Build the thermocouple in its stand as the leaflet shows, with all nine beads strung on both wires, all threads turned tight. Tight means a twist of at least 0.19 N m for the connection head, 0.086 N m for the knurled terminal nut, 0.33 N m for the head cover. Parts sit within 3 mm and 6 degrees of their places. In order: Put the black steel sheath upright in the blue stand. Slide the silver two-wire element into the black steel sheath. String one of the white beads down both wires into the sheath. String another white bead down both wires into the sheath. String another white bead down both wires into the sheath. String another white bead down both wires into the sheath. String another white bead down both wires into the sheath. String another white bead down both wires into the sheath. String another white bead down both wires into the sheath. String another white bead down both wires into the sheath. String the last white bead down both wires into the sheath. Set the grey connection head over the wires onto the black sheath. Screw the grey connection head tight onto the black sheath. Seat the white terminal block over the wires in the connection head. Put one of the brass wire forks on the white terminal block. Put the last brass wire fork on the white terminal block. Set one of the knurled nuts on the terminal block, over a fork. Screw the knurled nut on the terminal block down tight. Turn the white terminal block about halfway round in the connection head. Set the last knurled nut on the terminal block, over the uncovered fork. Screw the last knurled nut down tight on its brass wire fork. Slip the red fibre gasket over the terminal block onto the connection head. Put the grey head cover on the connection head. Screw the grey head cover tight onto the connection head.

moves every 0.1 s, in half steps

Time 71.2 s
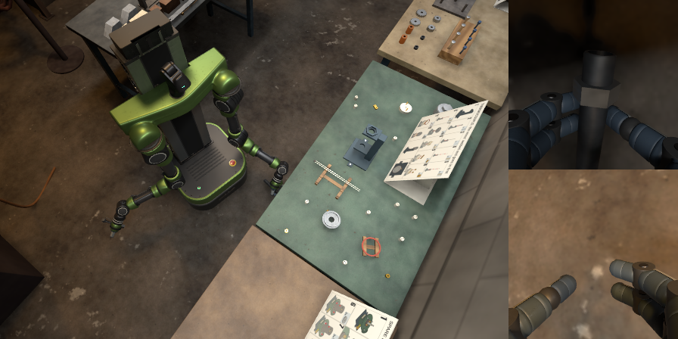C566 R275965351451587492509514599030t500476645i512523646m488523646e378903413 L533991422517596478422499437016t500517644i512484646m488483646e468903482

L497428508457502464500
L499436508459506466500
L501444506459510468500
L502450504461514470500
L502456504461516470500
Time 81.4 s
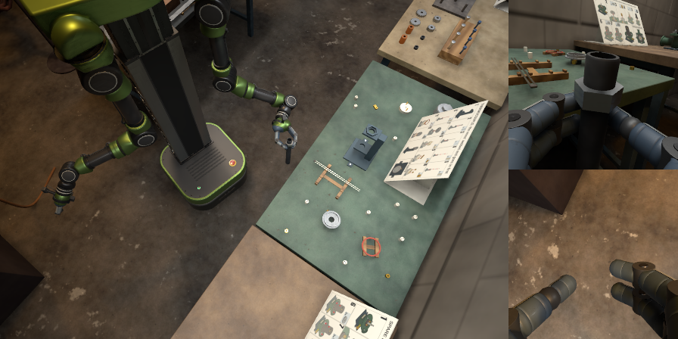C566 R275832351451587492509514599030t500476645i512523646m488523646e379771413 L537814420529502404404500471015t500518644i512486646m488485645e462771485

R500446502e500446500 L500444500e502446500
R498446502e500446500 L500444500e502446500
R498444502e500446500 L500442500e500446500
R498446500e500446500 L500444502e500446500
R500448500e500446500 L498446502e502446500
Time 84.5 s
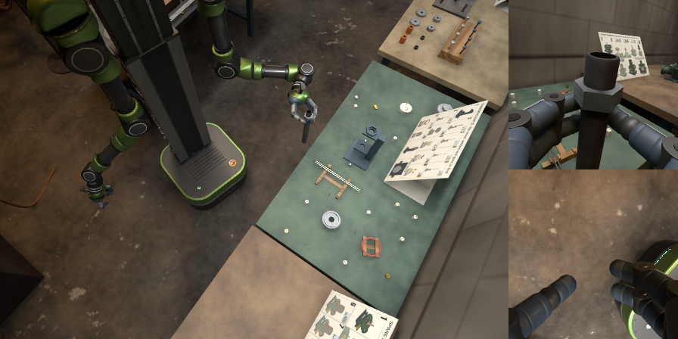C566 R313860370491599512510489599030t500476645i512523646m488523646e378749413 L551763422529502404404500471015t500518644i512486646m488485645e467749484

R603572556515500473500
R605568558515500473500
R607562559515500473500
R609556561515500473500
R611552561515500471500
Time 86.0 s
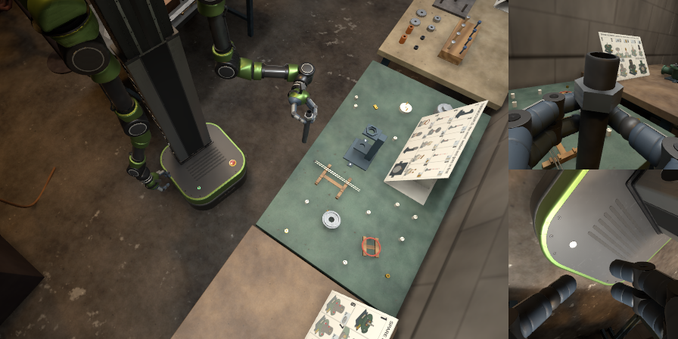C566 R374884403537585538497461592030t500476645i512523646m488523646e378749413 L551763422529502404404500471015t500518644i512486646m488485645e467749484

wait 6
R498500500 L496496502
hold
hold
hold
hold
B507500500
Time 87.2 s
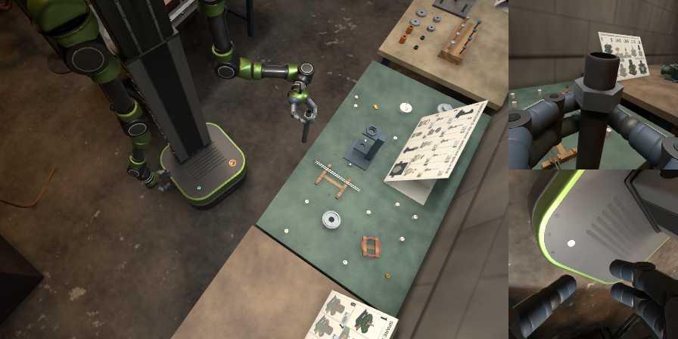C566 R375884404538584538496460592030t500476645i512523646m488523646e378749413 L551763422529502404404500471015t500518644i512486646m488485645e467749484

B520501500
R500500498 B533501499
B543501499
B550501499
B554502499
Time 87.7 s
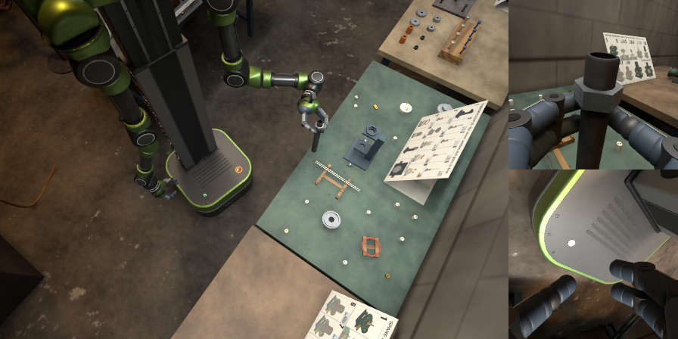C566 R387884390538584538497460592030t500476645i512523646m488523646e390749399 L564763408529502404404500471015t500517644i512486646m488485645e479749470

B553502499
B547501499
B539501499
L493494505 B528501499
B515500499
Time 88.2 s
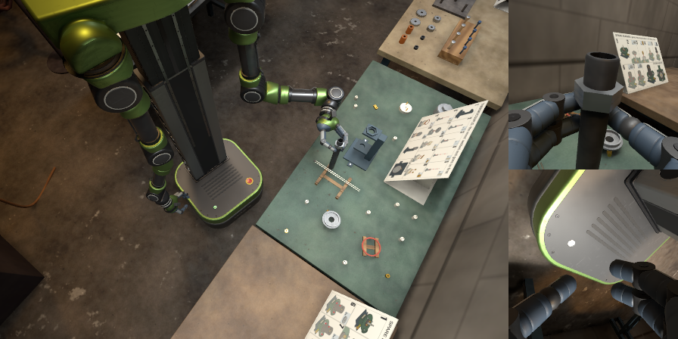C566 R403885372538584538497460592030t500476645i512523646m488523646e406749381 L580763389529502404404500471015t500517644i512486646m488485645e495749452

hold
hold
hold
hold
hold
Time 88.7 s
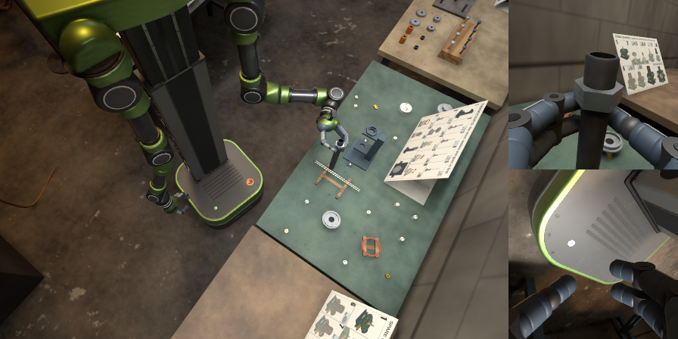C566 R403884372538584538497460592030t500476645i512523646m488523646e406749381 L579763389529502404404500471015t500517644i512486646m488485645e495749452

hold
hold
hold
Lt500478490i500516494m500518492
hold
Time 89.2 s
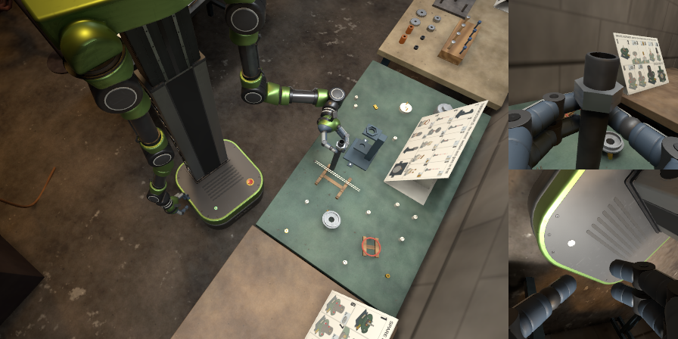C566 R404884371538584538497460592030t500476645i512523646m488523646e406749380 L580763389529502404404500471015t500517644i512486646m488485645e496749451

hold
L500482502500498500500
L502466504500496500500
L507442509500490500500
L518422518502484500500
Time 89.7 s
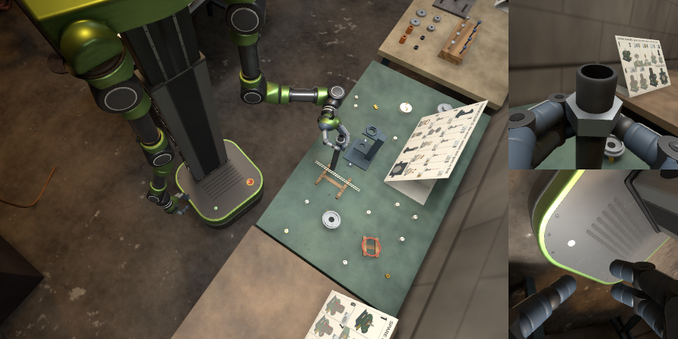C566 R404884371538584538497460592030t500476645i512523646m488523646e406749381 L581759389531502405405500469000t500504639i512495643m488495641e494749451

L535408530502472502500t500490496i500511496m500508498
L552400541502464502500i500510496
L554414541502464502500t500508507i500497504m500494506
L537444530500476502500i500498504m500495505
Lt500505505i500499503m500497504
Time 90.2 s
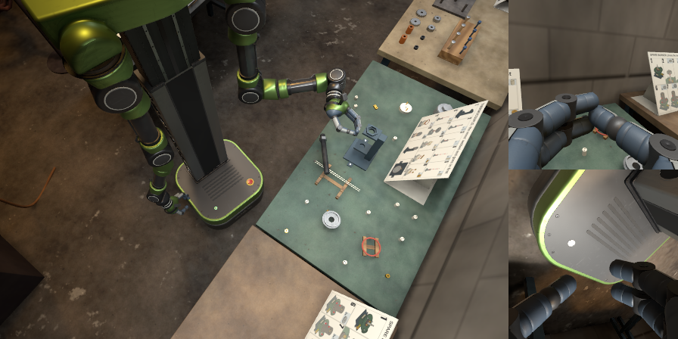C566 R404884371538584538497460592030t500476645i512523646m488523646e406749380 L590741396550505413413499450000t500507643i512495646m488493645e492749452

Lt500500502m500502501
L500498502500498500500t500497501m500504500
Lt500495498i500505498m500505498
Lt500486493i500512495m500511495
Lt500479487i500518490m500517491
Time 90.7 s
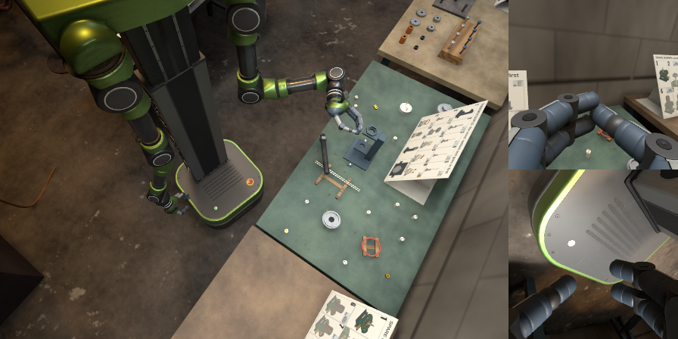C566 R404884371538584538497460592030t500476645i512523646m488523646e406749381 L591740397551505414414499449000t500506645i512496646m488495646e492749452

R500496500e500496500 L498494502t500482490i500515492m500514493
R500484500e500484500 L498484502t500490494i500509495m500508496e500484500
R500470500e500470500 L498468502t500497499i500504498m500503499e500470500
R500454502e508456505 L500452500t500503501i500499500m500498501e502456500
R500440502e521450512 L500438500m500498501e502450500
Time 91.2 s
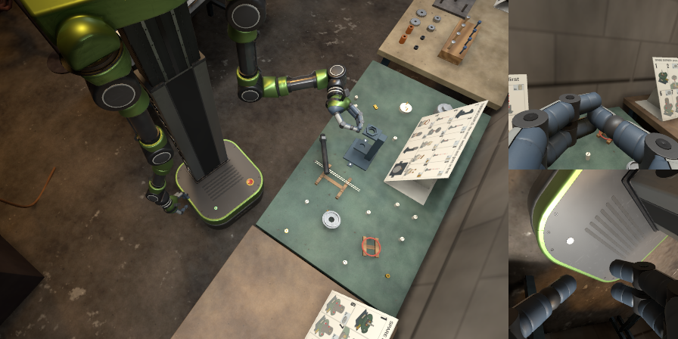C566 R404880371538584538497460592030t500476645i512523646m488523646e407745381 L591736397551505414414499449000t500504644i512498646m488497645e492745452

R500436502e523446512 L500436500e502446500
R498436500e517446510 L498438502e500446500
R498440500e508446505 L498442502e500446500
R498444500e502446502 L498442502e500446500
R498446500e500446500 L498444502e500446500
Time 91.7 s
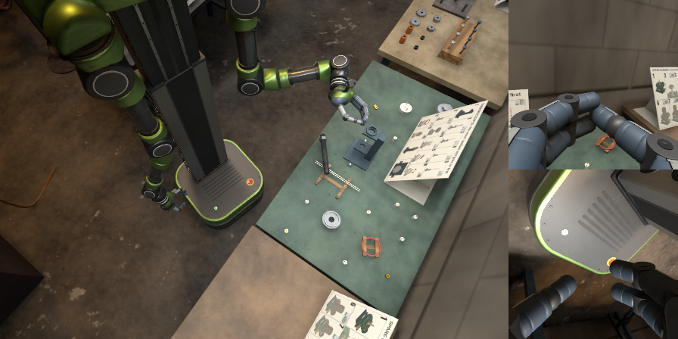C566 R404867371538584538497460592030t500476645i512523646m488523646e410734383 L591724397551505414414499449000t500505644i512497646m488496646e492734452

R500448500e498446500 L498444500e500446500
R500448500e496446498 L498448500e500446500
R498448500e496446498 L498446500e500446500
R498448500e496446498 L498448502e500446500
R498446500e500446500 L498446502m500501500e500446500
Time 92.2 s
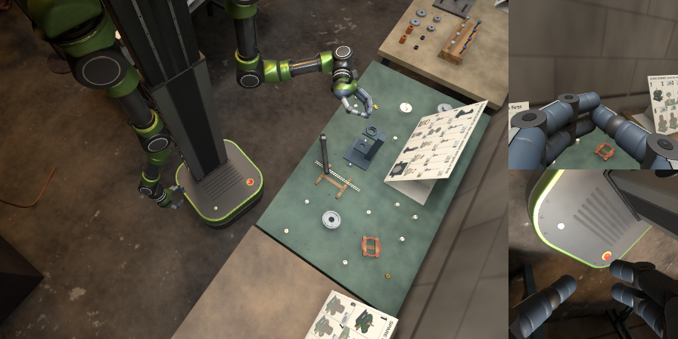C566 R404858371538584538497460592030t500476645i512523646m488523646e410723383 L591714397551505414414499449000t500505644i512497646m488496646e492723452

R500448502e496446498 L498448502e500446500
R500456502e477446488 L498456502e498446500
R500470500e471458483 L498470502e498458500
hold
R498494500
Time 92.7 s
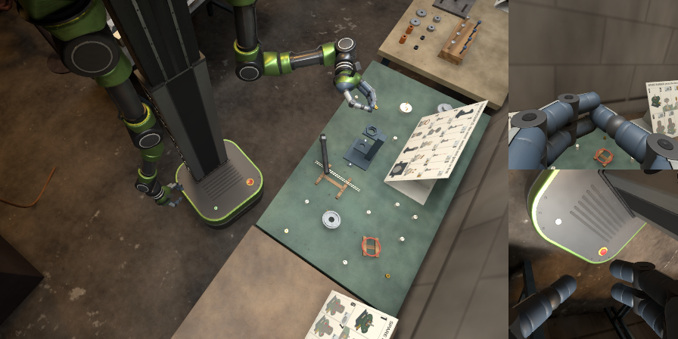C566 R404849371538584538497460592030t500476645i512523646m488523646e406713380 L591705397551505414414499449000t500505644i512497646m488497646e492713452

hold
hold
hold
B498502500
B492511500
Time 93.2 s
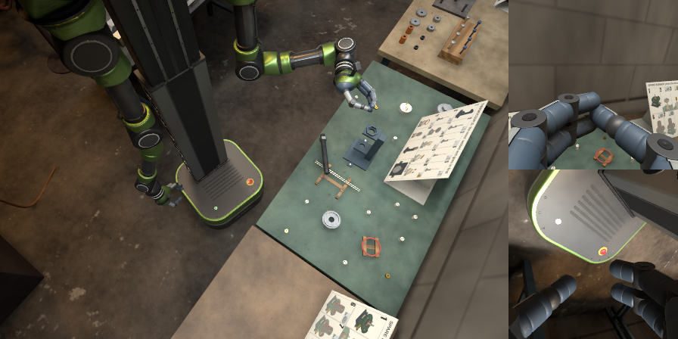C566 R404848371538584538497460592030t500476645i512523646m488523646e406713381 L591705397551505414414499448000t500505644i512497646m488497646e492713452

B483523500
B474533501
B468540501
Li500501500 B466544501
B467544501
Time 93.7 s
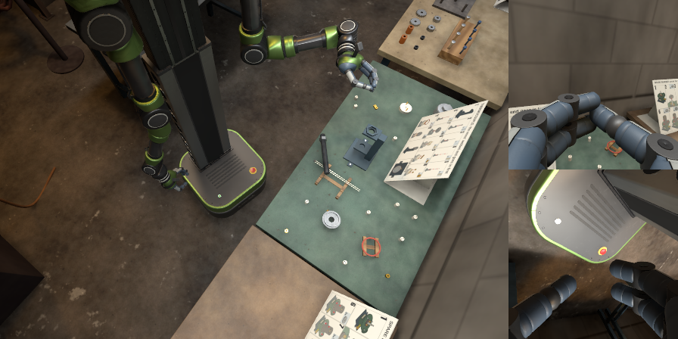C566 R409848394538584538497460592030t500476645i512523646m488523646e412713404 L596704421552504415414499448000t500505644i512497646m488497646e497713475

B470538500
B477529500
B487518500
L495498485
hold
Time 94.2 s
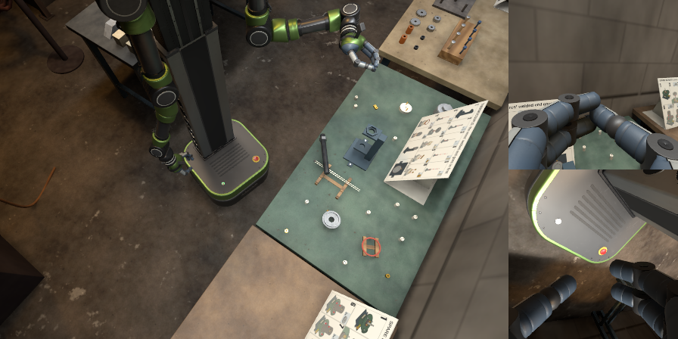C566 R413848411538585537497461592030t500476645i512523646m488523646e415713420 L600704438552504414414498448000t500506644i512497646m488497646e500713491

Lt500499501
hold
Lt500499500
hold
hold
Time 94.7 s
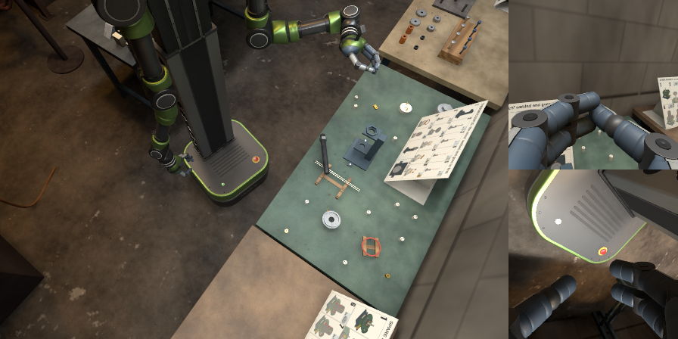C566 R413848410538584538497460592030t500476645i512523646m488523646e415713420 L600704436552505414414499448000t500505644i512497646m488496646e501713491

hold
Lt500499500
hold
hold
hold
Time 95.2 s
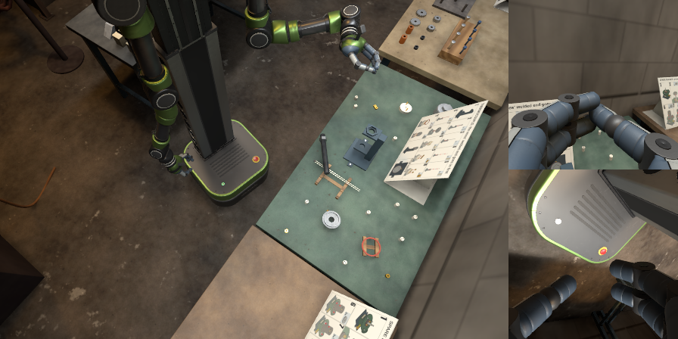C566 R413848410538584538497460592030t500476645i512523646m488523646e415713420 L600704436552505414414499448000t500505645i512497646m488496646e501713491

hold
L494514501506498499500t500501500i500500499m500499500
L488532499513494495500t500508501i500492501m500492501
L480556496525490486500t500518501i500485501m500482501
L474578495540486478500t500517501i500481501m500480501
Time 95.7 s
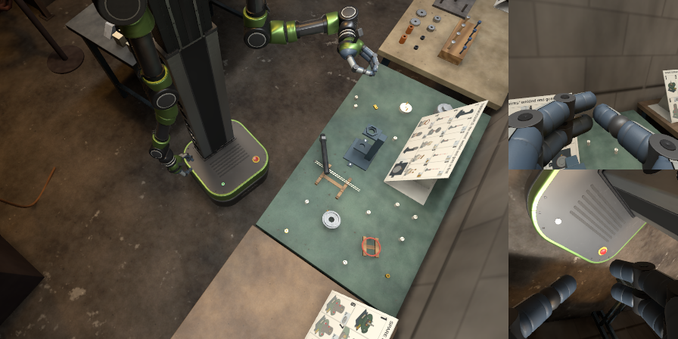C566 R413848410538584538497460592030t500476645i512523646m488523646e415713420 L599709436554509416416504446004t500512645i512491647m488490647e498713491

L468602495560488462500t500517500i500481500m500482500
L464616495577492449500
L462620496589504436500
L464616497595514431500t500503500
L468608499597528429500
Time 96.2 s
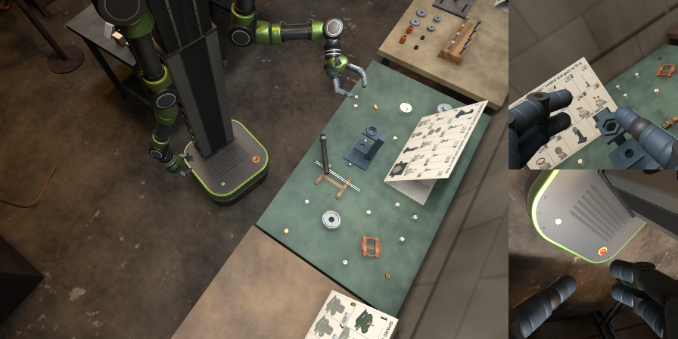C566 R413848410538584538497460592030t500476645i512523646m488523646e415713420 L592733435564527428430560461039t500529645i512473647m488472647e484712493

L472602499595536429500
L474594499593546431500
L474590499593554433500
L476586498593562435500
L478584498590566438500
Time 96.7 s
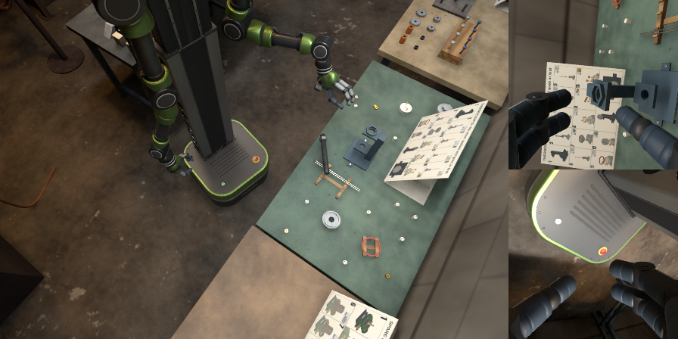C566 R413848410538584538497460592030t500476645i512523646m488523646e415713420 L587752434559541431465591524040t500529645i512472647m488472647e480710499

L480582498588570442500
L480580498588572446500
L480578498587576448500
L478578496587578452500
L478578496587580456500
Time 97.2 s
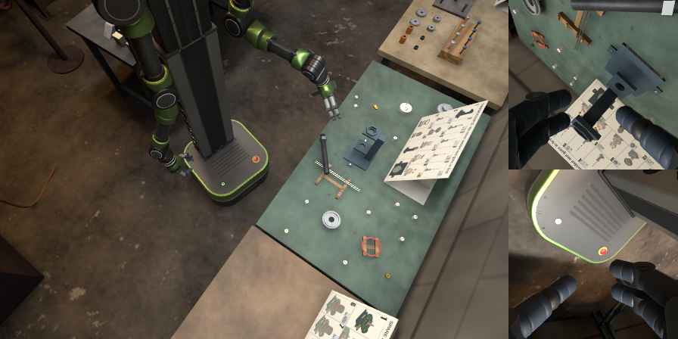C566 R413848410538584538497460592030t500476645i512523646m488523646e415713420 L582771434543565438534552578040t500529645i512472647m488472647e483711503

L478580496586582458500
L478582494586584460500
L478584494586586464500
L477588494585586468500
L477592494583584472500
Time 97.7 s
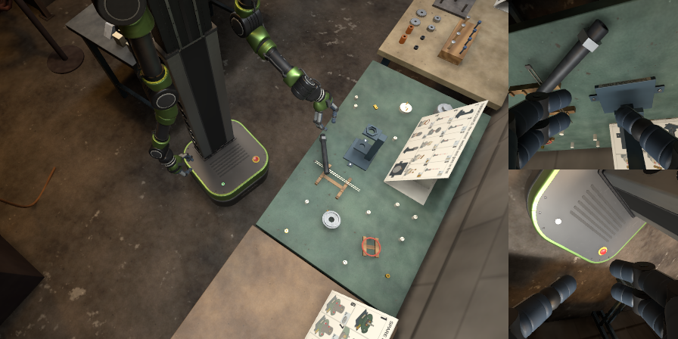C566 R413848410538584538497460592030t500476645i512523646m488523646e415713420 L578787433534585460580496559040t500529645i512472647m488472647e489712503

L477590494577576477500
L478584494566566482500
L484566496545544488500
L490548499527526495500
L496528500
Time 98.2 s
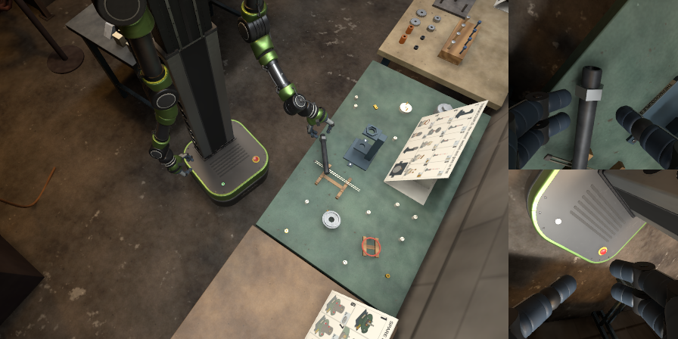C566 R413848410538584538497460592030t500476645i512523646m488523646e415713420 L574805432534593488594467507040t500529645i512472647m488472647e496713497

L498516502
hold
hold
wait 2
L498500500
L500502500
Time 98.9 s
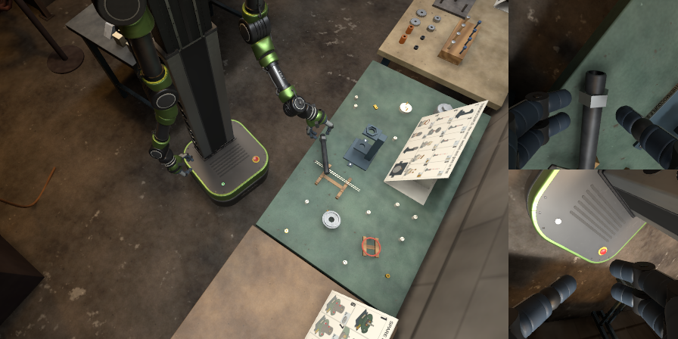C566 R413848410538584538497460592030t500476645i512523646m488523646e415713420 L573808432534593489594466503040t500529645i512472647m488472647e497713496

L504510498
L510520497500500498500
L513528495
L513530495
L511528495
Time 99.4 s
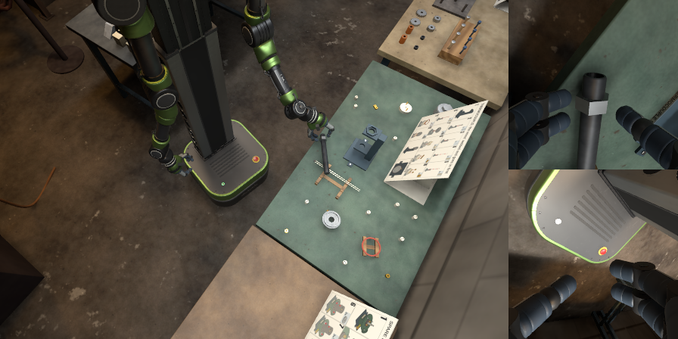C566 R413848410538584538497460592030t500476645i512523646m488523646e415713420 L575812431535593490594465503040t500529645i512472647m488472647e500713492

L510528497
L510526497
L508524499
hold
L502508500
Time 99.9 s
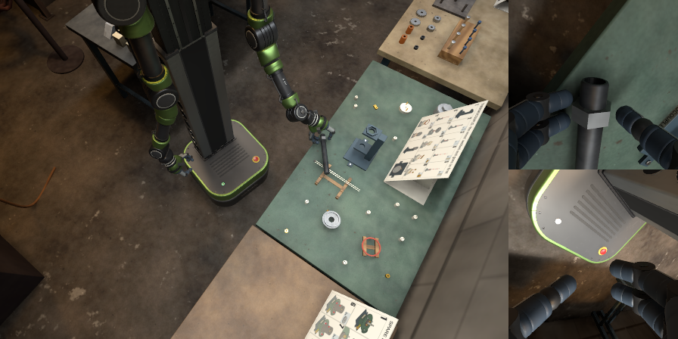C566 R413848410538584538497460592030t500476645i512523646m488523646e415713420 L577817431535593490594465503039t500529645i512474646m488472647e503713487

L500504502
Lt500496500i500502501m500504500
Lt500495500i500503501m500505500
Lt500495500i500503501m500505500
Lt500495500i500503501m500505500
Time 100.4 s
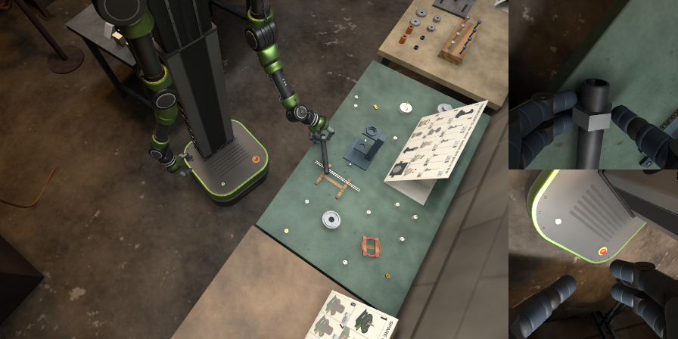C566 R412848410538584538497460592030t500476645i512523646m488523646e415713420 L577817431534593490594466503031t500525645i512477646m488476647e504713487

Lt500495500i500498501m500505500
Lt500501500m500505500
Lt500499499i500500501m500501499
Lt500489496i500507498m500507497
Lt500479492i500514496m500513495
Lt500474488i500519493m500519493
Lt500476490
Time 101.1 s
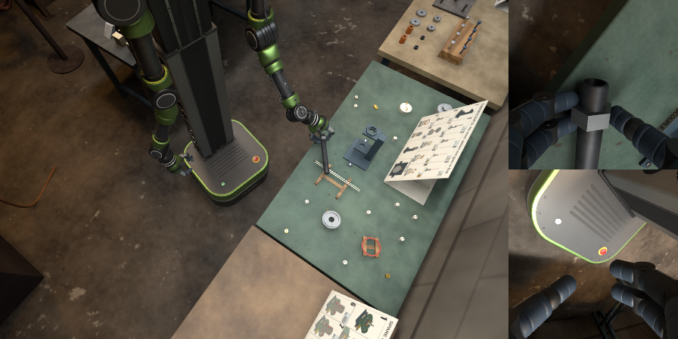C566 R413848410538584538497460592030t500476645i512523646m488523646e415713420 L578817431535593490594466503024t500521644i512478646m488481646e504713487

Li500520493m500517494
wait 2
L500476500510500499500
L500452498520500500500
L499424494532500501500
L497410494540500502500
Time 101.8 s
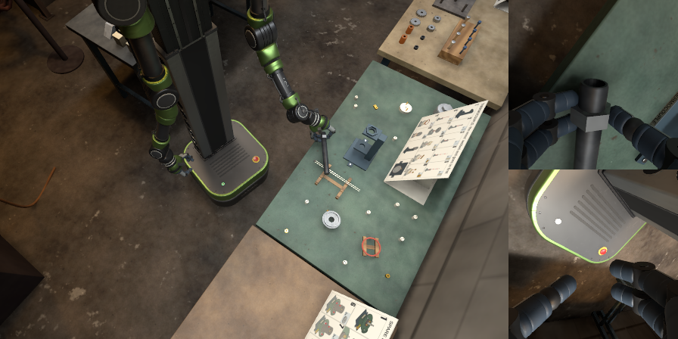C566 R413848410538584538497460592030t500476645i512523646m488523646e415713420 L578811431535594498594465500023t500520644i512479646m488481646e503713488

L493398489546500502500
L494388483550502503500
L499384474552504501500
L507388467552506499500
L520396460555512497500
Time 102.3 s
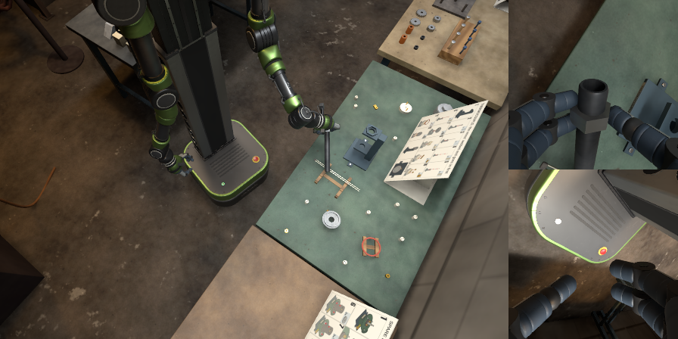C566 R413848410538584538497460592030t500476645i512523646m488523646e415713420 L577790427535589530594468486023t500519644i512479646m488480647e504713483

L533404453555522495500t500479491m500519492
L545416446553536493500
L554428441549548491500
L550434437545554488500
L541440434542554484500
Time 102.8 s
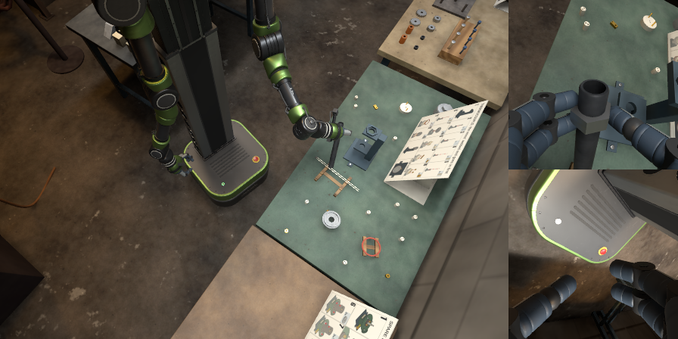C566 R413848410538584538497460592030t500476645i512523646m488523646e415713420 L586774418548572550586474456023t500520644i512479646m488480646e509710471

L527444430540554482500
L515448427538554480500
L503452426537554475500
L491456427535554473500
L479460430533552471500
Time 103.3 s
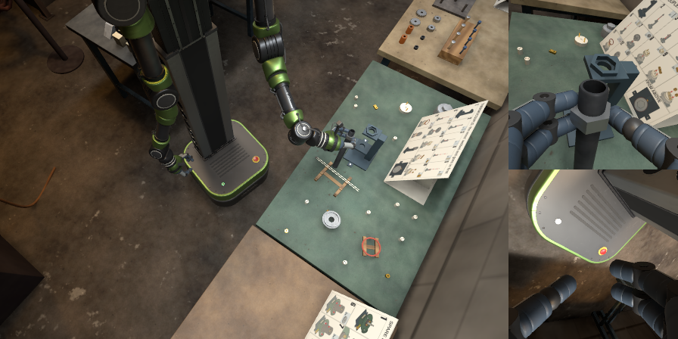C566 R413848410538584538497460592030t500476645i512523646m488523646e415713420 L591763403575549544558482421023t500520644i512479646m488480646e509710468

L468462433533552467500
L458466440532552465500
L449470445528552463500
L442476454526550460500
L437478462522548460500
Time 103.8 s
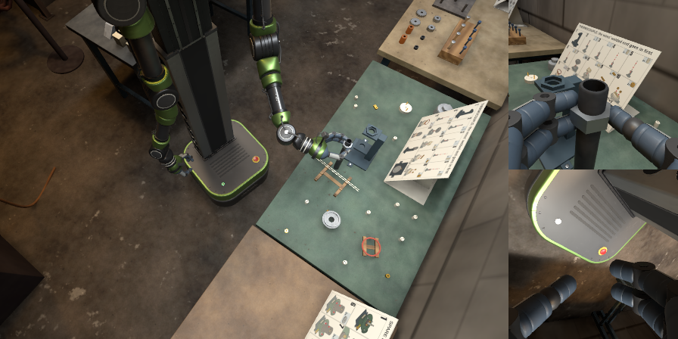C566 R413848410538584538497460592030t500476645i512523646m488523646e415713420 L583755387597517517518494402023t500520644i512479646m488481646e505711472

L438476474518542462500
L447470483513532467500t500480492
L473464493506516482500
L498460502500504496500
L504456502500502498500
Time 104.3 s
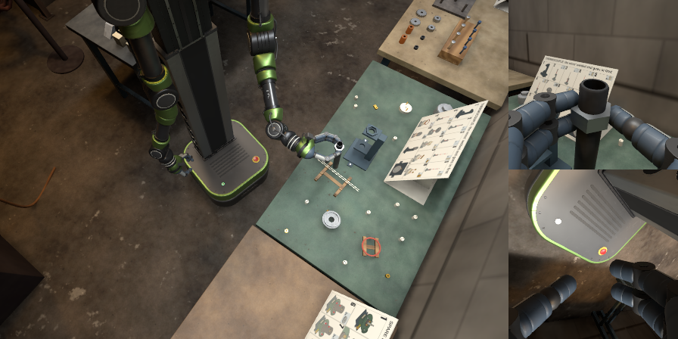C566 R413848410538584538497460592030t500476645i512523646m488523646e415713420 L574748383600498498498501400023t500520644i512479646m488481646e503712478

L498454500505510490500
L484442494510522479500
L475430493512532475500
L478434500499534490500
L487450509483532512500
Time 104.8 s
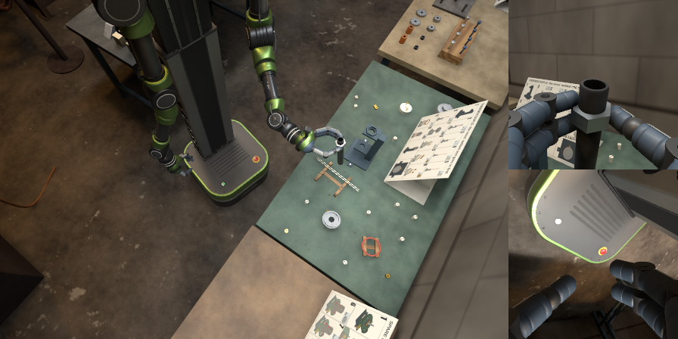C566 R413848410538584538497460592030t500476645i512523646m488523646e415713420 L572737382598489483483506402023t500520644i512479646m488481646e501713488

L501474512468524535500
L511496513459514552500
L513510509454506560500
L512518505452502564500
L506520499452500564500
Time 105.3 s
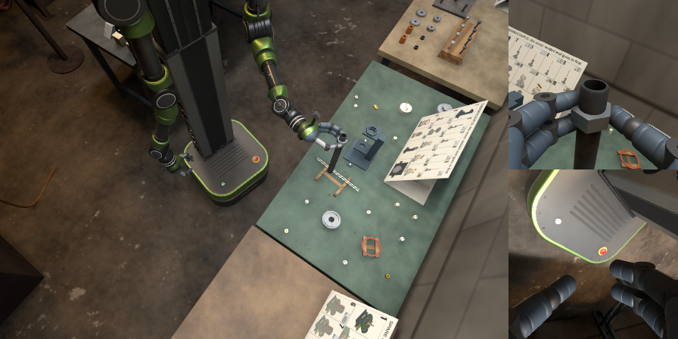C566 R413848410538584538497460592030t500476645i512523646m488523646e415713420 L574736383595516472477472407023t500520644i512479646m488481646e499713495

L502520496451500566500
L499518492449498565500
L495514489449498565500
L491510485448498563500i500520492
L490506483448498563500
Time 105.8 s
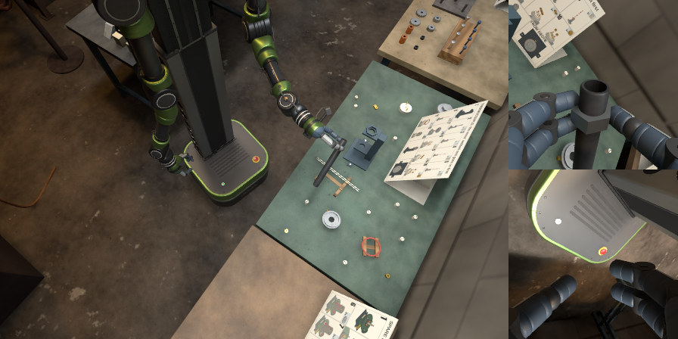C566 R413848410538584538497460592030t500476645i512523646m488523646e415713420 L573741381580546461500435424023t500520644i512479646m488481646e499713496

L486502479448498563500
L486496477448496563500
L484492476448496563500
L484486474446496561500
L484478474446496561500
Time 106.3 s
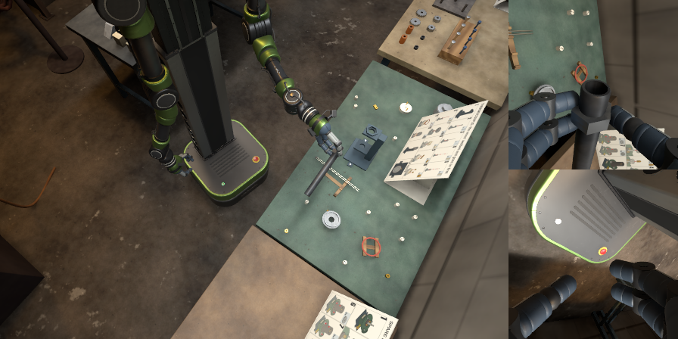C566 R413848410538584538497460592030t500476645i512523646m488523646e415713420 L570742375556560442536420452023t500520644i512479645m488481646e499713495

L487472473446496561500
L489468473444498561500
L488464475444498559500
L490458477444496559500
L494452477444496559500
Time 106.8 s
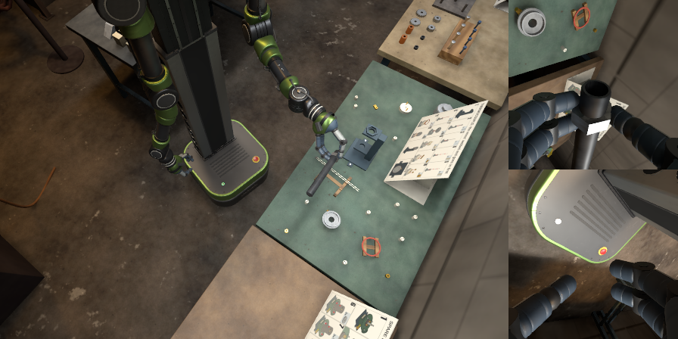C566 R413848410538584538497460592030t500476645i512523646m488523646e415713420 L567736368532552421570430483023t500520644i512479645m488481646e499713493

L496448480444496559500
L498446482444496557500
L504442484442496557500
L509438489442494557500
L513434491442494557500
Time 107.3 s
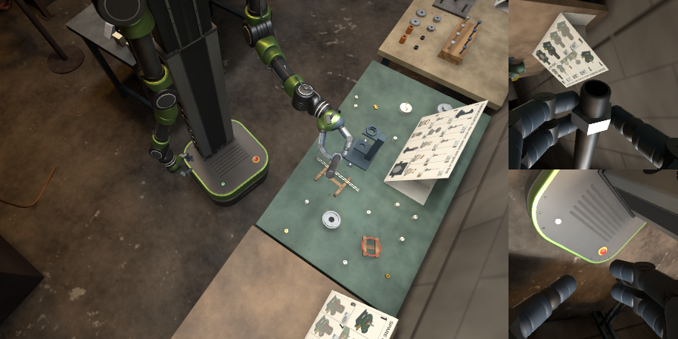C566 R413848410538584538497460592030t500476645i512523646m488523646e415713420 L567725364518527405593463507023t500520644i512479645m488481646e500713491

L515432495442496557500
L518432498442496557500
L522432502440496556500
L527432509440496554500
L531432513440494554500
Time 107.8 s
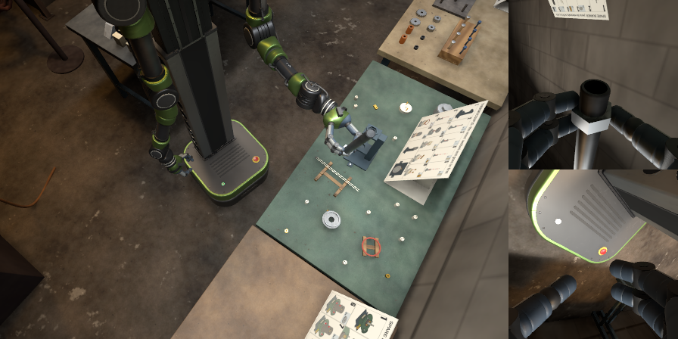C566 R413848410538584538497460592030t500476645i512523646m488523646e415713420 L571710363517493402598509516023t500520644i512480645m488481646e501713489

L536434518440494554500
L538436522440494554500
L542440526440496554500
L543442528440496554500
L545446533441496552500
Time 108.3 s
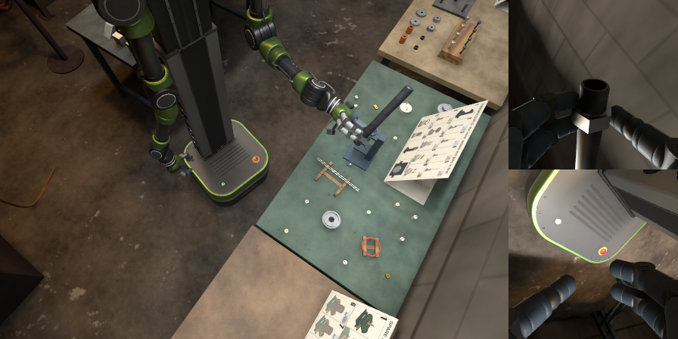C566 R413848410538584538497460592030t500476645i512523646m488523646e415713420 L580697367530462412585552506023t500521644i512480645m488482645e502713488

L547450535441496552500
L548456539441496552500
L550460541441496552500
L550466543441496552500m500515495
L550472543441496552500
